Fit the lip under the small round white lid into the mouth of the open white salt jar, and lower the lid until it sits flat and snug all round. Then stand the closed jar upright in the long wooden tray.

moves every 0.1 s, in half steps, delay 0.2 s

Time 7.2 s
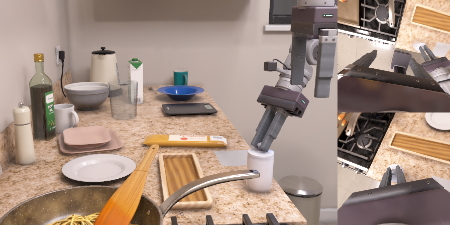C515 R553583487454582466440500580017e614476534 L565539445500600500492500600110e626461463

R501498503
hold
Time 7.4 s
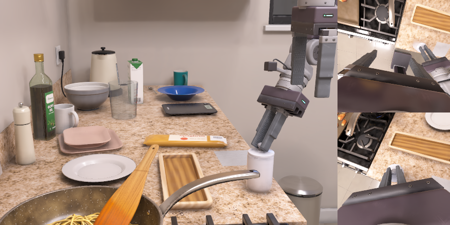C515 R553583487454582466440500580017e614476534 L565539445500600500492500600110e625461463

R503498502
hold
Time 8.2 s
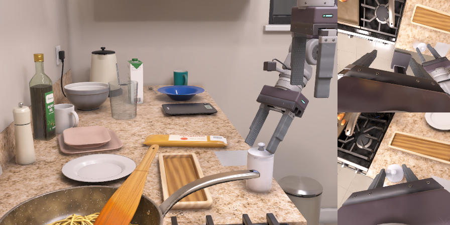C515 R552583488454582466440499580057e614476534 L565539445500600500492500600110e626461463

hold
hold
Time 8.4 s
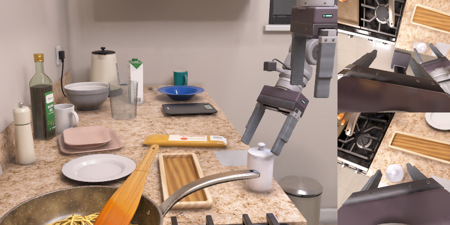C515 R552583487454582466440499580084e614476534 L565539445500600500492500600110e626461463

R502504504497500501500
R502518504496500502500
R502540504496500507500
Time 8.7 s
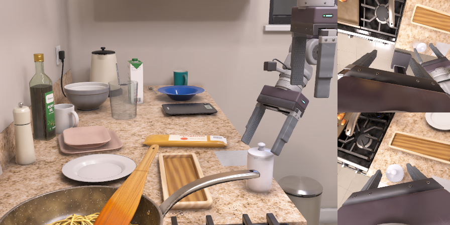C515 R553583487454582466440499580084e614476534 L565539445500600500492500600110e626461463

R502566504493500512500
R502574504490500512500
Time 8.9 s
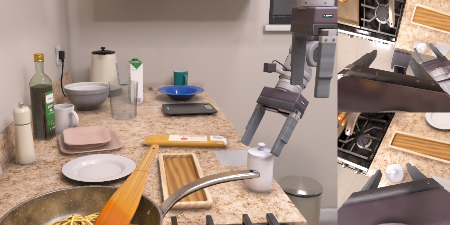C515 R553585488453581465440500580084e613477533 L565539445500600500492500600110e626461463

R503562502491500511500
R503540502
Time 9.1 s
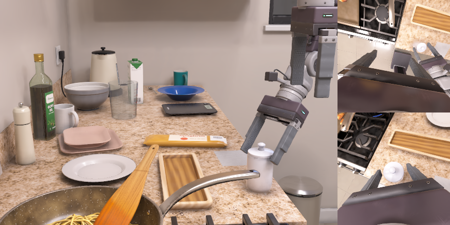C515 R552592488450579463440500580084e611482531 L565539445500600500492500600110e626461463

R503516502498500503500
R502502504
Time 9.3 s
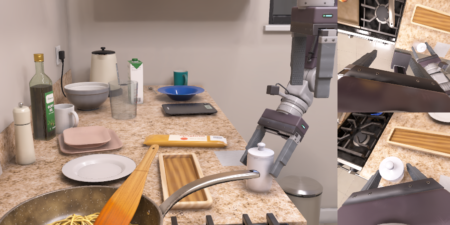C515 R552599488448576461440500580084e608488530 L565539445500600500492500600110e626461463

hold
hold
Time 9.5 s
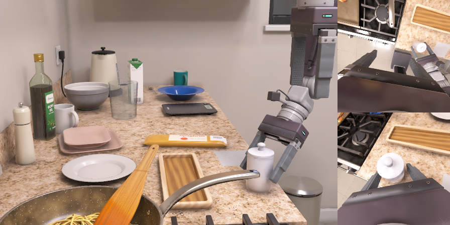C515 R553601488447575460440500580084e608491529 L565539445500600500492500600110e626461463

R502498501500500500460
R502498501500500500460
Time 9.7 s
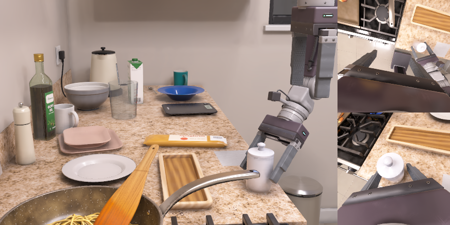C515 R553601488446574460440500580084e608491529 L565539445500600500492500600110e626461463

R502498501500500500460
R502498501500500500490
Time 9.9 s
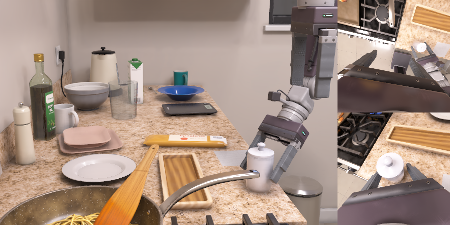C515 R553601488446574460440500580080e608491529 L565539445500600500492500600110e626461463

R502498501500500500490
R501490503500500500490
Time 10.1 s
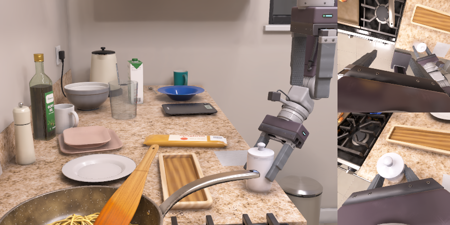C515 R553601488447574460440500580060e608491529 L565539445500600500492500600110e626461463

R499480502
R485462505499502502500
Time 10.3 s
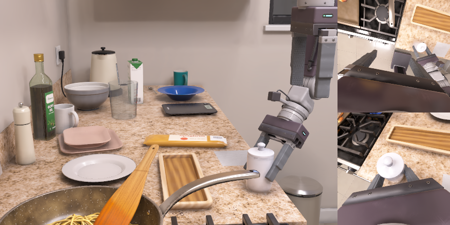C515 R553601488447575460440500580060e608491529 L565539445500600500492500600110e626461463

R470450510499506502500
R448456515500510500500
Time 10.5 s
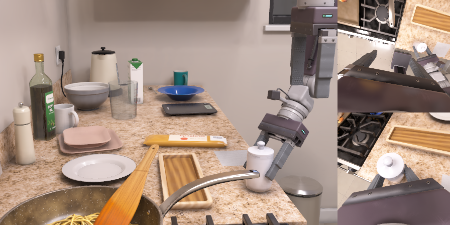C515 R552600488447575460440500580060e608490529 L565539445500600500492500600110e626461463

R427470518500512500500
R415484520499512502500
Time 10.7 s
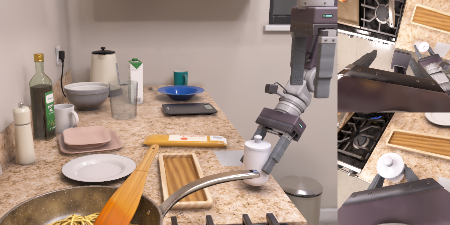C515 R549595489446574461441500581060e609486531 L565539445500600500492500600110e626461463

R411492522499512502500
R411496522499512502500
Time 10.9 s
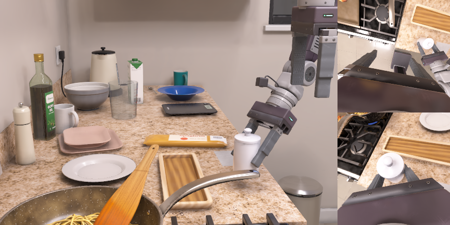C515 R544593490445575463444500583060e607486533 L565539445500600500492500600110e626461463

R412496520499512502500
R413496521499512502500
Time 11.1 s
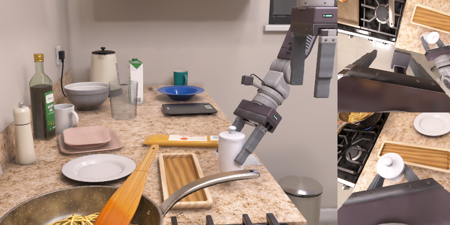C515 R532592492443575466448500586060e604489535 L565539445500600500492500600110e626461463

R416496521499510502500
R427502518499508502500
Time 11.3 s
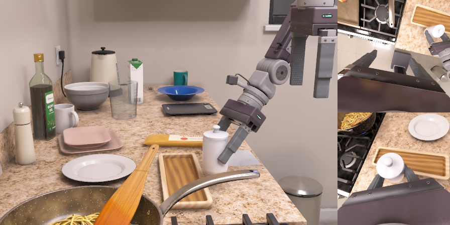C515 R523592494442575468452500588060e601494537 L565539445500600500492500600110e626461463

R441510515499506502500
R463516510501504503500
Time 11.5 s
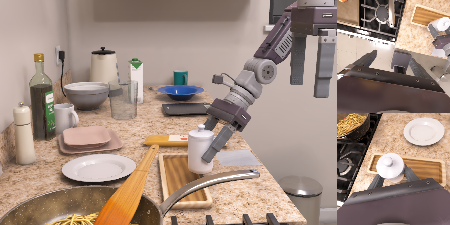C515 R514592496441575470455500589060e599500538 L565539445500600500492500600110e626461463

R483518508
R497512505
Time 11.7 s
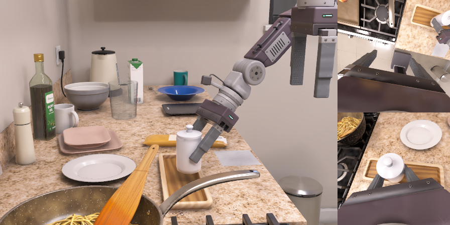C515 R509592497440575471457500590060e597506539 L565539445500600500492500600110e626461463

R502502501499500502500
hold
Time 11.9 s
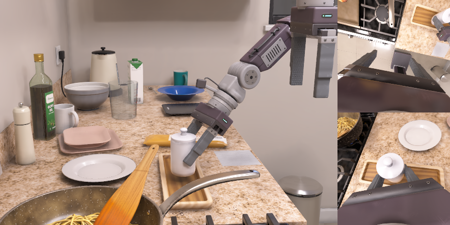C515 R505595498440575473458500591060e596511540 L565539445500600500492500600110e626461463

hold
R503498502
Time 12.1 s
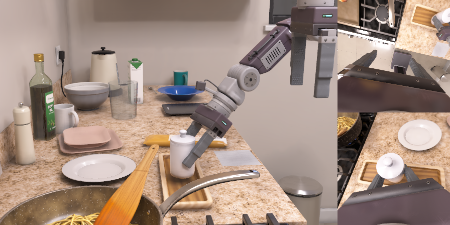C515 R505596498439574472458500591060e596512540 L565539445500600500492500600110e626460463

hold
R503502502
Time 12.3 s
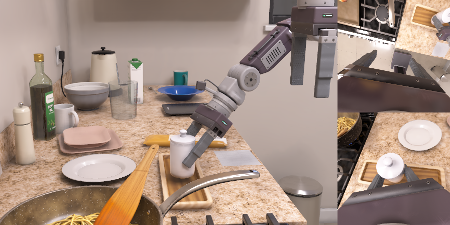C515 R505596498439574472458500591060e596512540 L565539445500600500492500600110e626461463

R503506502
R503510502
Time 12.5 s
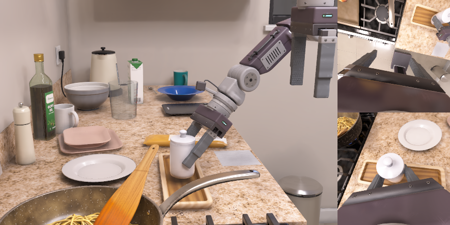C515 R505596498439574472458500591060e596512540 L565539445500600500492500600110e626461463

R503510502
R503508502
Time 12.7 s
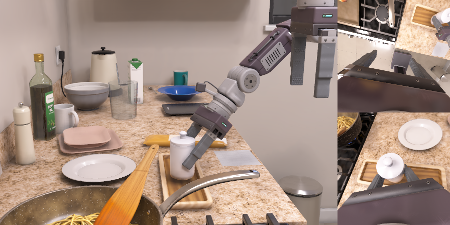C515 R505597498439574472458500591060e596513540 L565539445500600500492500600110e626461463

R503506502
R503508502
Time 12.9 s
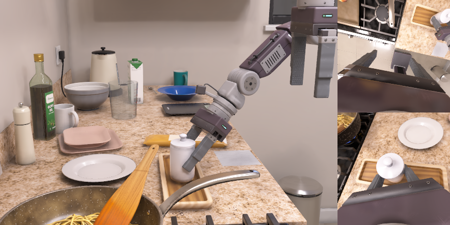C515 R505599498439574472458500591060e596514540 L565539445500600500492500600110e626461463

R503510502
R503496502
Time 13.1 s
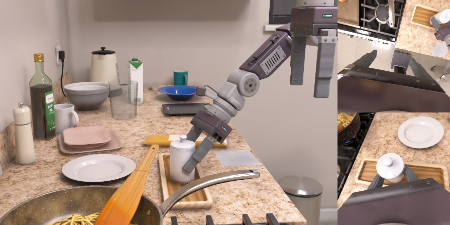C515 R505600498439574472458500591060e596515540 L565539445500600500492500600110e626461463

hold
hold
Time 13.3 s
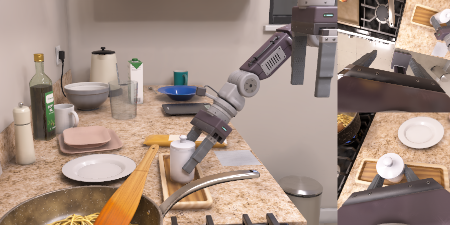C515 R505600498439574472458500591060e596516540 L566539445500600500492500600110e626460463

hold
hold
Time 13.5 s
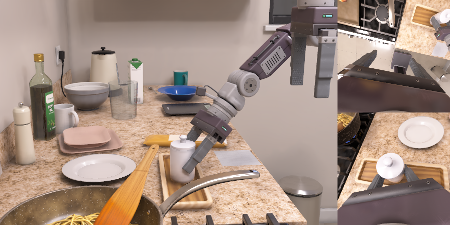C515 R505600498439574472458500591060e596515540 L565539445500600500492500600110e626461463

hold
R503498502500500500524
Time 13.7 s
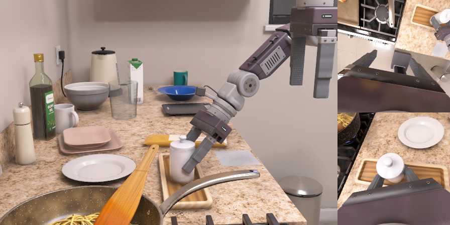C515 R505600498439574472458500591060e596515540 L565539445500600500492500600110e626461463

hold
hold
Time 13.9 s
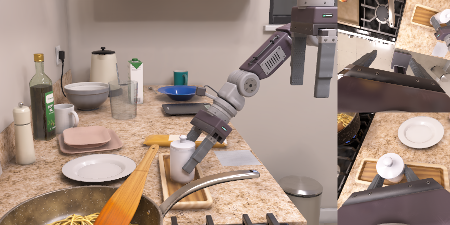C515 R505600498439574472458500591060e596515540 L565539445500600500492500600110e626461463

hold
hold
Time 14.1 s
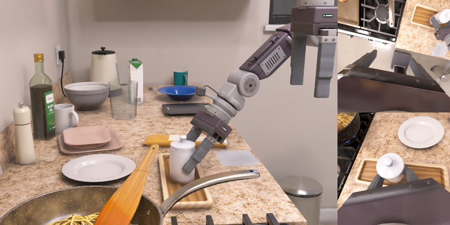C515 R505600498439574472458500591074e596515540 L565539445500600500492500600110e626461463

hold
R505494503
R513484506
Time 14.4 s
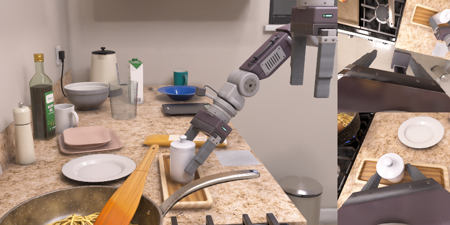C515 R505600498439574472458500591084e596515540 L565539445500600500492500600110e626461463

R526470511
R540450518
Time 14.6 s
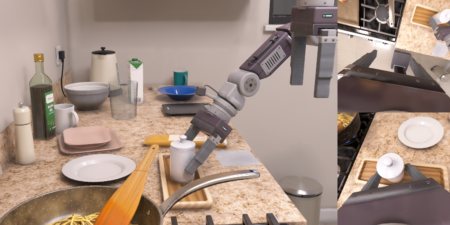C515 R505599498439574472458500591084e596515540 L565539445500600500492500600110e626461463

R552434526
R558422527
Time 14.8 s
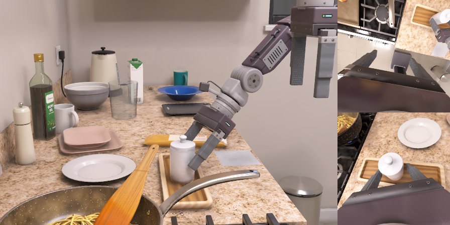C515 R508596499439574472458500591084e596509540 L565539445500600500492500600110e626461463

R558416527
R553418524
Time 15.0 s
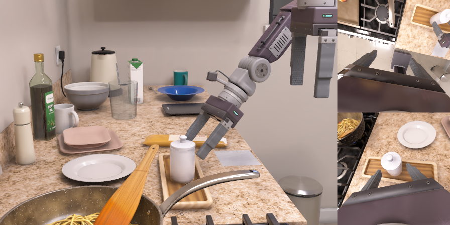C515 R513589502439574472458500591084e598498541 L565539445500600500492500600110e626461463

R544428520
R531448515
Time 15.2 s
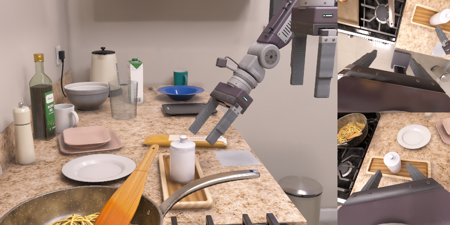C515 R519580504439574472458500591084e602487542 L565539445500600500492500600110e626461463

R518468509
hold
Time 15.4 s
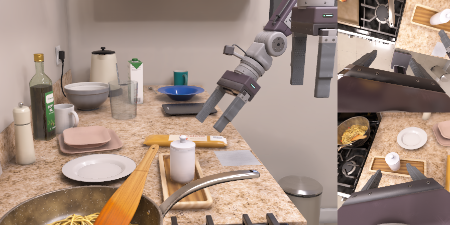C515 R523573506439574472458500591084e606479544 L565539445500600500492500600110e626461463

hold
hold
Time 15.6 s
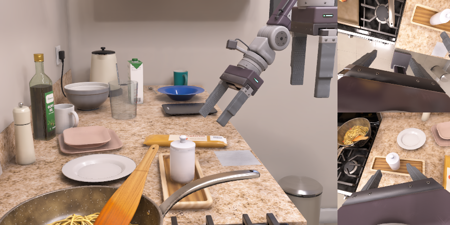C515 R525571507439574472458500591084e608476545 L565539445500600500492500600110e625461463

R503498502
hold
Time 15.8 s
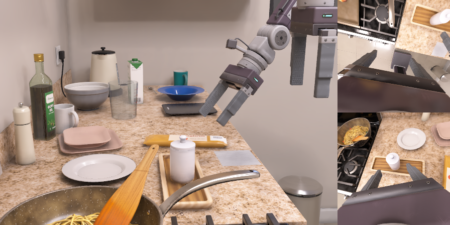C515 R524571507439574472458500591084e608475545 L565539445500600500492500600110e625461463

hold
hold
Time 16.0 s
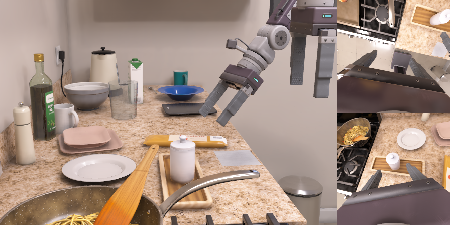C515 R525571507439574472458500591084e608475545 L565539445500600500492500600110e626461463

hold
hold
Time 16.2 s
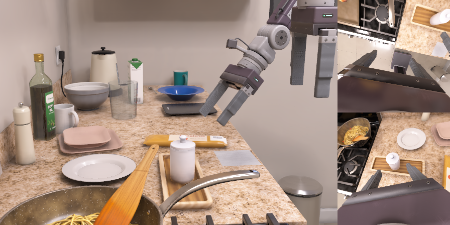C515 R525570507439574472458500591084e608475545 L565539445500600500492500600110e626461463

hold
hold
